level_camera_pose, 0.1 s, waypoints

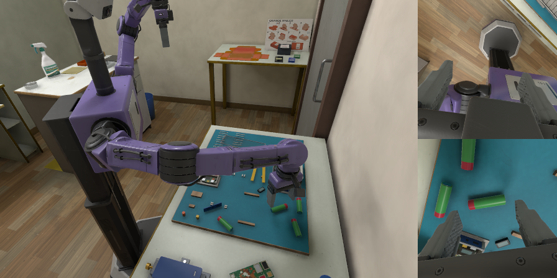R 219 646 515, 0 100 0, -95 0 -32, 74. L -198 229 1033, 0 100 0, 19 0 -98, 94. Base. Camera 723, -3 59 81, 100 5 0
R555662379500600500405500468074 L451557508500600500519500402094 B500500500

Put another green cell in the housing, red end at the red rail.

R555671379500600500405500468074
